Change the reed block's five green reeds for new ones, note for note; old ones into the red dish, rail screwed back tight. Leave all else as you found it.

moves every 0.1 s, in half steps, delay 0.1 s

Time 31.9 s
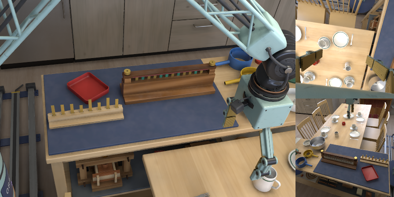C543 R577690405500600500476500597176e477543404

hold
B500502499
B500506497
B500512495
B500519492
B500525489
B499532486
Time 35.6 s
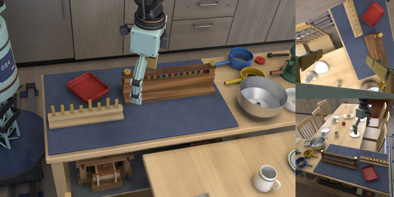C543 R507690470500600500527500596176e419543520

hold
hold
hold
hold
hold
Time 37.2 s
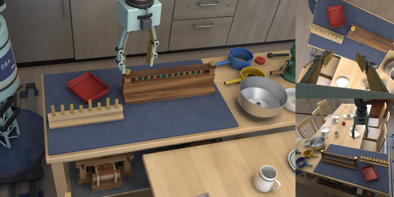C543 R499690502501600498594500535082e412532539

R488514563504574501468
R487514555502568500500
R489516545502558500500
R492520539502546500500
R489534547504548501500
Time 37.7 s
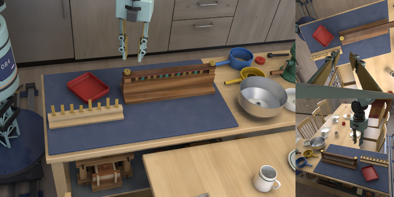C543 R496694517500600499597499476043e412531545

R487548557502560500500
R487562559502568500500
R490566551502568498500
R492558537502556498500
R494546523502542500500
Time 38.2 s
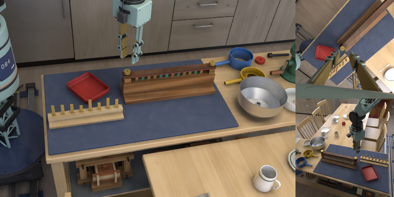C543 R493708530500600499570499429043e419534549

R498524512502524500500
hold
hold
hold
hold
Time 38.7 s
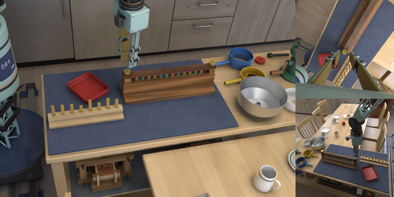C543 R493712532500600500559500419043e421536549

hold
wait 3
R498518500
R498536500
R498552500
R496554499
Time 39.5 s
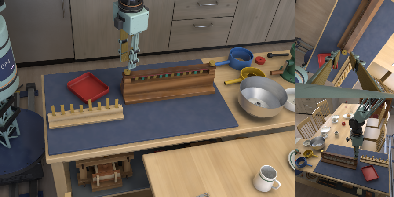C543 R493717532500600500559501420043e425539548

R496548499
R498536500
R500518500
hold
hold
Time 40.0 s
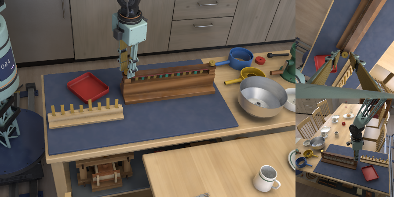C543 R492726532500600500559501420043e430543547

R500498500500500500460
R500500500500500500460
R500500500500500500460
hold
R500500500500500500467
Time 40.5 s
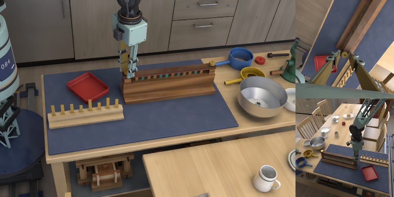C543 R492726532500600500559500420027e429543547

R500500500
hold
hold
R500500500500466500500
R500500500500432500500
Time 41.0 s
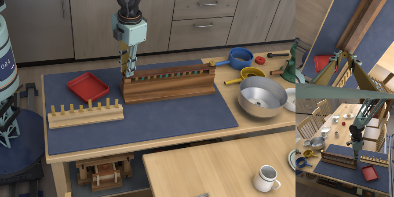C543 R492726532500600500566500424024e429543547

R500500500500414500500
R500500500500414500500
R500500500500414500500
R500500500500414498500
R498500500500414498500
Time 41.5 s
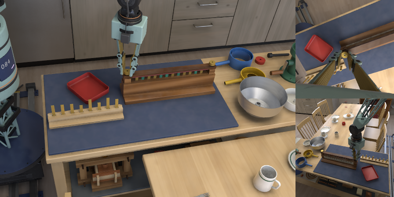C543 R492726532500600500600500492024e429543547

R498500500500416500500
R498500502500414500500
R498500502500414500500
R498500502500414500500
R498500500500416500500
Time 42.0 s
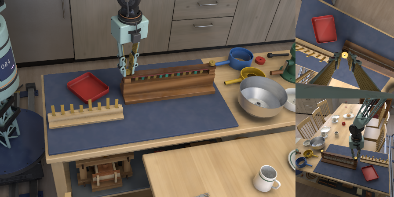C543 R492726532500600500577500563024e429543547

R498500500500416500500
R498500500500414500500
R498500500500414500500
R498500500500414500500
R498500500500414500500
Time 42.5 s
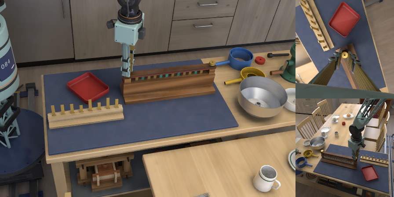C543 R492726532500600500512500599024e429543547

R498500500500414500500
R496500499500416500500
R496500499500416500500
R498500500500414500500
R498500500500414500500
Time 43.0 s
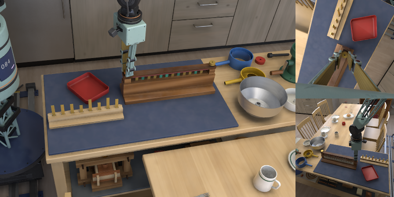C543 R492726532500600500440500580024e429543547

R498500498500414500500
R498500498500416500500
R498500498500414500500
R498500498500414500500
R498500498500414500500
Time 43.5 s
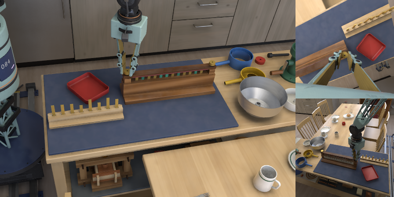C543 R492726532500600500401500515024e429542547

R498500498500416500500
R498498498500414500500
R498498498500414500500
R498498498500414500500
R500498498500414500500
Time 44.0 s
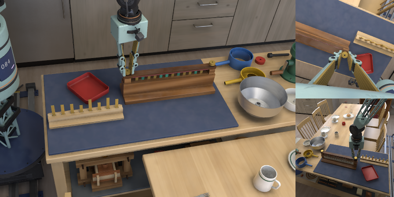C543 R492726532500600500418500442024e429542547

R500498498500414500500
R500498498500426500500
R500498498500456500500
hold
hold
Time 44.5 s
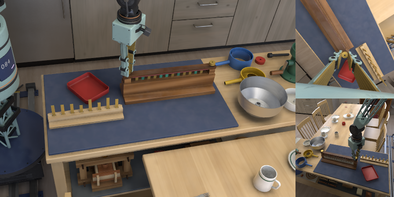C543 R492726532500600500457500410024e429542547

R500498498500502500510
hold
hold
hold
R500500500
R500502500500524500500
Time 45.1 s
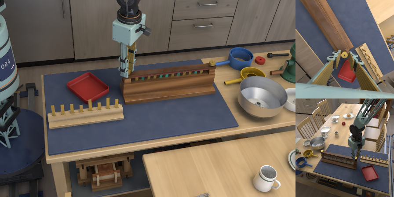C543 R492726532500600500456500410035e429542547

R500502500500558500500
R500500500500580500500
R500500500500586500500
R500500500500586500500
R500500500500586500500
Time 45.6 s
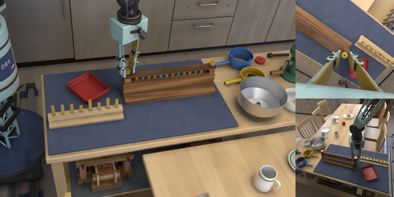C543 R492726532500600500415500448035e429542547

R500500502500586500500
R500500502500586500500
R500500500500588500500
R500500498500588500500
R500500500500586500500
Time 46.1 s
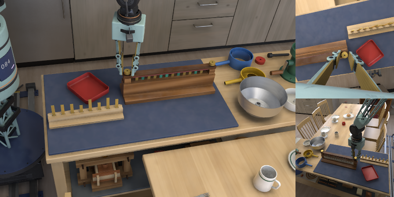C543 R492726532500600500403500523035e429542547

R500500500500586500500
R500500500500586500500
R500500500500586500500
R500500500500586500500
R500500500502586500500
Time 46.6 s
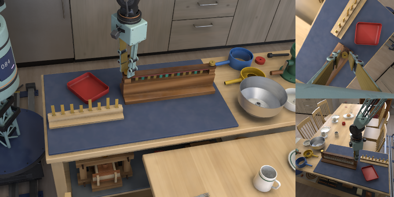C543 R492726532500600500446501584035e429542547

R500500500502586500500
R500500500500586500500
R500502500500586500500
R500502500500586500500
R500500500500588500500
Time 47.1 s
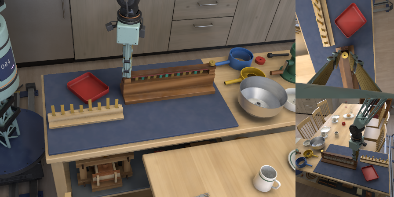C543 R492726532500600500521500598035e429543547

R500500502500586500500
R500500500500586500500
R500500500500586500500
R500500500500586500500
R500500500500586500500
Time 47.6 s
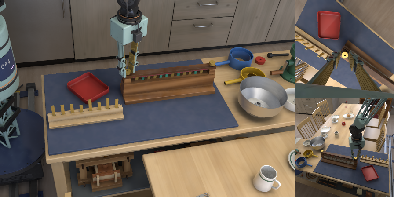C543 R492726532500600500583500555035e429542547

R500500500500586500500
R500500500500586500500
R500500500500586500500
R500500500500588500500
R500500500500586500500
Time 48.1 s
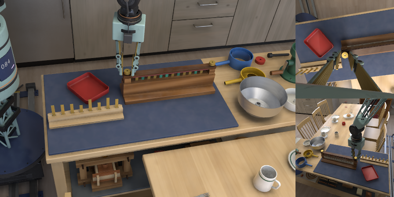C543 R492726532500600500598500481035e429543547

R500500500500586500500
R500500500500586500500
R500500500500586500500
R500500500500586498500
R500502500500586498500
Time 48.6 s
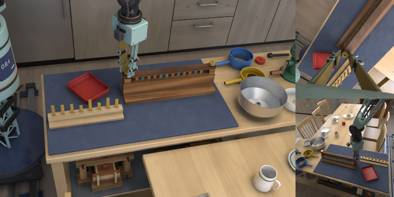C543 R492726532500600500557500418035e429543547

R500500500500586500500
R500500500500584500500
R500500500500556500500
hold
hold
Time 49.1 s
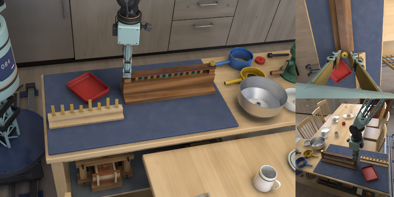C543 R492726532500600500496500400035e429543547

R500500500500500500465
hold
hold
hold
hold
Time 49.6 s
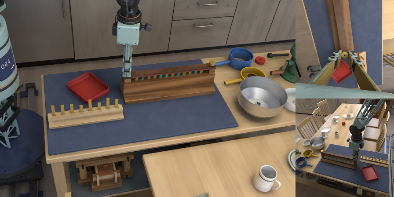C543 R492726532500600500496500400027e429543547

hold
R500500500500496500500
R500500500500468500500
R500500500500436500500
R500500500500416500500
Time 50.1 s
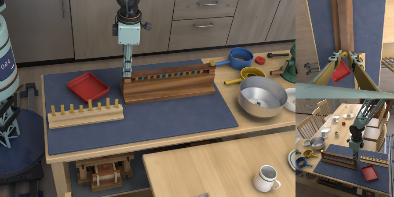C543 R492726532500600500518500402026e429543547

R500500500500414500500
R500500500500414500500
R500500500500414500500
R500500500500412500500
R500500500500414500500
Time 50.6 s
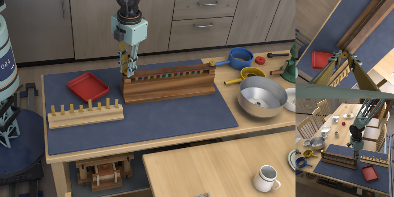C543 R492726532500600500582500443026e429543547

R500500500500414500500
R500500500500414500500
R500500500500412500500
R500500500500412500500
R498500500500414500500
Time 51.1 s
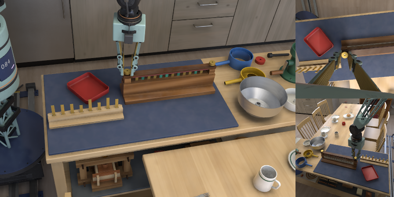C543 R492726532500600500599500517026e429543547

R498500500500414500500
R498500502500414500500
R498500502500414500500
R498500500500414500500
R498500500500412500500
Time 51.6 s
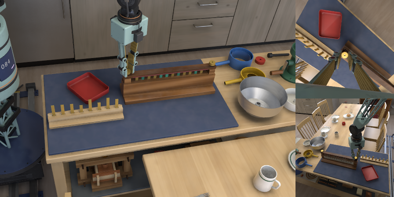C543 R492726532500600500559500580026e429543547

R498500500500412500500
R498500500500414500500
R498500500500414500500
R498500500500414500500
R498500500500414500500
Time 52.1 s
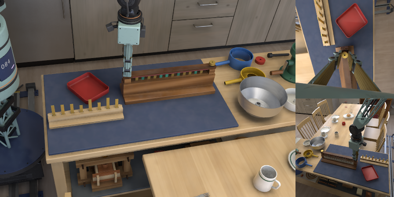C543 R492726532500600500486500599026e429543547

R498500500500414500500
R498500500500412500500
R498500500500412500500
R498500498500414500500
R498500498500414500500
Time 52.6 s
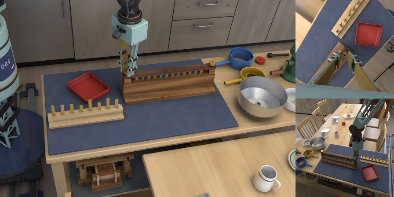C543 R492726532500600500420500561026e429543547

R498500498500414500500
R498500498500412500500
R498500498500414500500
R498500498498414500500
R498500498498414500500
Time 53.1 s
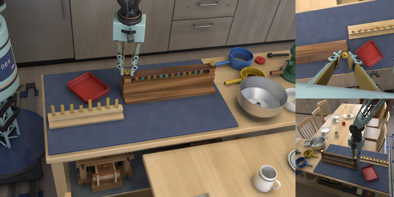C543 R492726532500600500401500488026e429543547

R498500498500414500500
R498500498500414500500
R498500498500412500500
R500498498498412500500
R500498498500422500500
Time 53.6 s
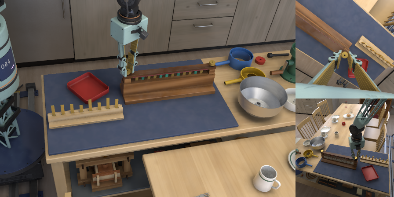C543 R492726532500600500438500421026e429543547

R500498498500452500500
hold
hold
R500500500500500500500
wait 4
R500500500500500500510
R500500500500500500508
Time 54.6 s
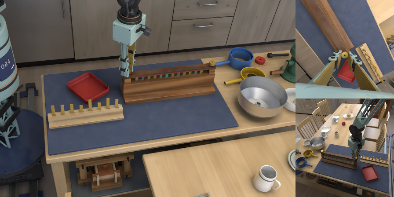C543 R492726532500600500457500410026e429543547

hold
hold
R500500500500514500500
R500500500500542500500
R500500498500566500500
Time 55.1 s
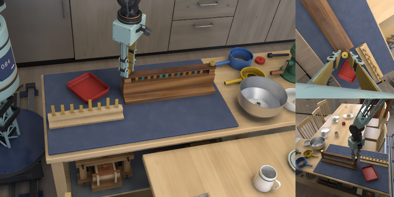C543 R492726532500600500451500413034e429543547

R500498498498578500500
R500500500500582500500
R500500502500584500500
R500500500500586500500
R500500500500586500500
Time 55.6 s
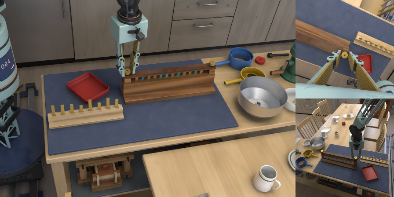C543 R492726532500600500406500466034e429542547

R500500500500586500500
R500500498500586500500
R500500500500586500500
R500500500500586500500
R500500500500586500500
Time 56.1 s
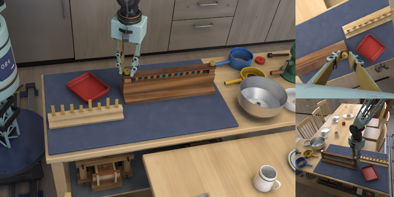C543 R492726532500600500409500542034e429542547

R500500500500586500500
R500500500500586500500
R500500500500586500500
R500500500500586500500
R500500500500586500500
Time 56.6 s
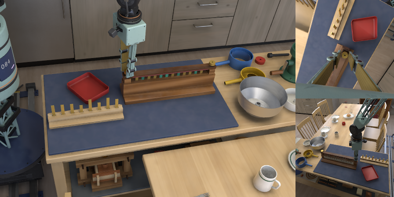C543 R492726532500600500465500594034e429542547

R500500500500586500500
R500500500500586500500
R500500500500586500500
R500500500500586500500
R500500500500586500500
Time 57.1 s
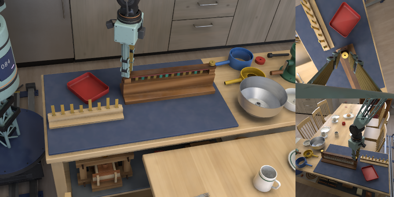C543 R492726532500600500540500592034e429542547

R500500500500588500500
R500500500500588500500
R500500500502586500500
R500500500500586500500
R500500500500586500500
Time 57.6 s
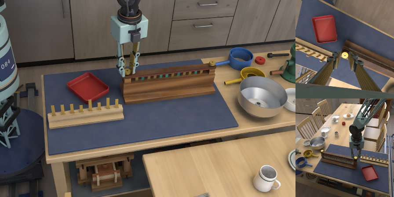C543 R492726532500600500593500537034e429542547

R500500502500586500500
R500500500500586500500
R500500500500586500500
R500500500500586500500
R500500500500586500500
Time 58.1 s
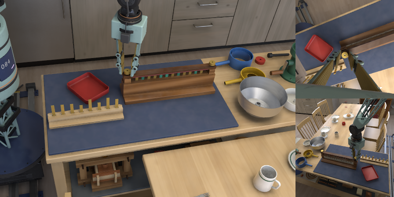C543 R492726532500600500592500462034e429542547

R500500500500586500500
R500500500500586500500
R500500500500586500500
R500500500500588500500
R500500500500586500500
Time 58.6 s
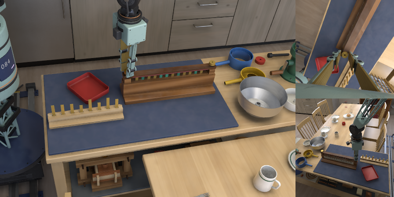C543 R492726532500600500539500408034e429543547

R500498500500576500500
R500500500500544500500
R500502500500516500500
hold
R500500500500498500465
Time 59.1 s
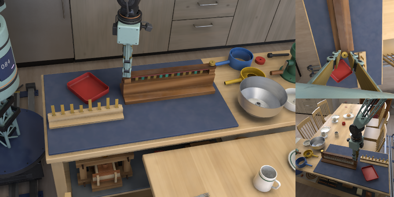C543 R492726532500600500496500400034e429543547

hold
hold
hold
hold
hold
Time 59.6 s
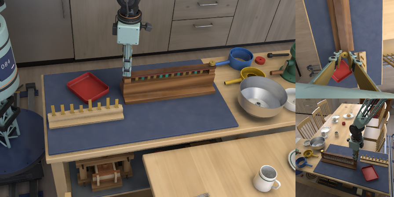C543 R492726532500600500497500400025e429542547

R500500498498490500500
R500500498500460500500
R500500500500430500500
R500500500498416500500
R500500500500414500500
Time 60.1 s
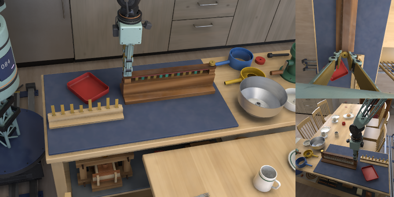C543 R492726532500600500530500405025e429542547

R500500500500412500500
R500500500500412498500
R500500500500414500500
R500500500500414500500
R500500500500414500500
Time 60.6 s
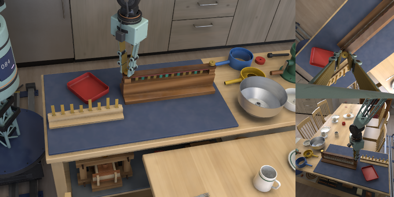C543 R492726532500600500588500453025e429542547

R500500500500414500500
R500500500500414500500
R500500500500414500500
R498500502500414500500
R498500502500414500500
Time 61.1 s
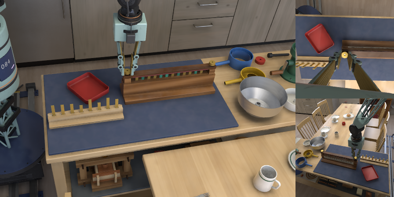C543 R492726532500600500596500528025e429542547

R498500500500414500500
R498500500500414500500
R498500500500412500500
R498500500500412500500
R498500500500414500500
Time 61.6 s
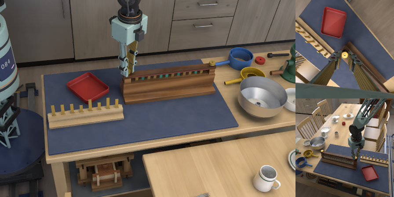C543 R492726532500600500548500588025e429542547

R498500500500414500500
R498500500500414500500
R496500499500414500500
R496500499500414500500
R496500499500412500500
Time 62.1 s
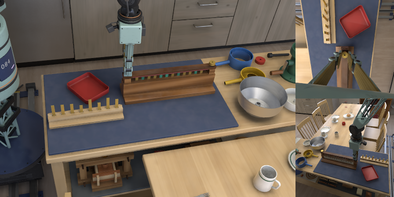C543 R492726532500600500474500596025e429542547

R498500498500412500500
R498500498500414500500
R498500498500414500500
R498500498500414500500
R498500498500414500500
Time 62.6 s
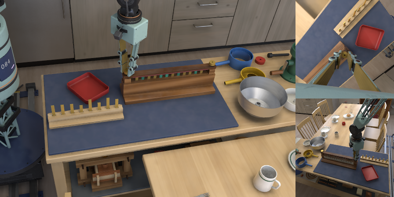C543 R492726532500600500413500550025e429542547

R498500498500414500500
R498500498500414500500
R498500498498414500500
R498500498498412500500
R498500498500412500500
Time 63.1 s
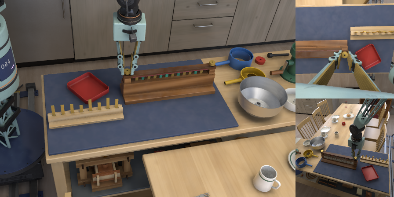C543 R492726532500600500403500475025e429542547

R500500498500414500500
R500500498498414500500
R500500498498414500500
R500500498500430500500
R500500498500462500500
